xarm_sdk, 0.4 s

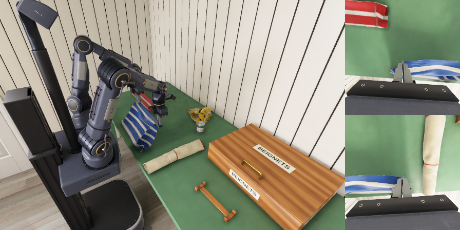R 421 -145 168, 0 1 -100, 0 -100 -1, 3. L 420 162 168, 0 0 -100, 0 -100 0, 3. Base. Camera 22 -934 794, 44 71 -55, 85 -53 -1
right.set_servo_cartesian([421.0, -144.6, 168.4, -179.6, 0.0, 0.2])
right.set_gripper_position(20)
left.set_servo_cartesian([419.6, 162.3, 168.2, -179.8, 0.0, 0.2])
left.set_gripper_position(21)
base.move(0.0, 0.0, 0.0)

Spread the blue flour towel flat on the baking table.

right.set_servo_cartesian([450.6, -145.4, 143.8, -179.6, 0.0, 0.2])
right.set_gripper_position(25)
left.set_servo_cartesian([449.3, 161.2, 143.6, -179.7, 0.1, 0.2])
left.set_gripper_position(25)
base.move(0.1, 0.2, 0.0)
